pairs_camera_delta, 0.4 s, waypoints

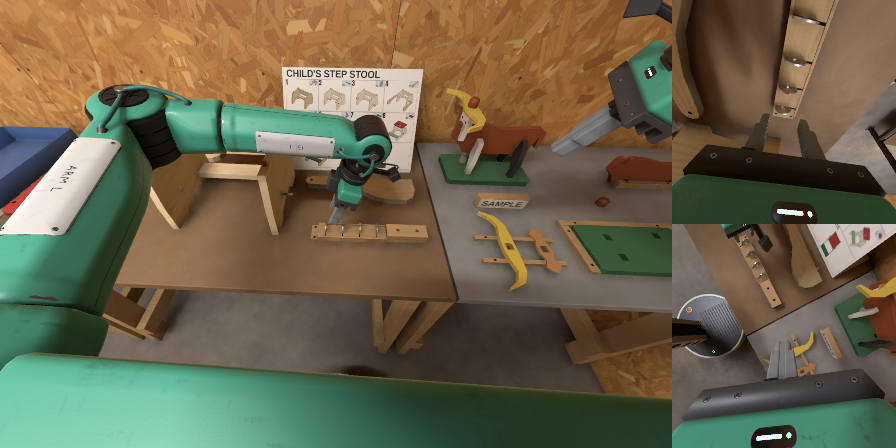R 346 -118 371, -27 38 88, 36 -81 46, 0. L -4 -30 608, -32 59 74, -3 77 -63, 42. Base. Camera 538, 0 -63 -77

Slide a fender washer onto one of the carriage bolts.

R: position x=-2 y=+0 z=-1 | L: position x=-14 y=+35 z=+41 rotation rx=+0.2 ry=+1.1 rz=+1.2 | base forward=+0 left=+0 turn_left=+0.0
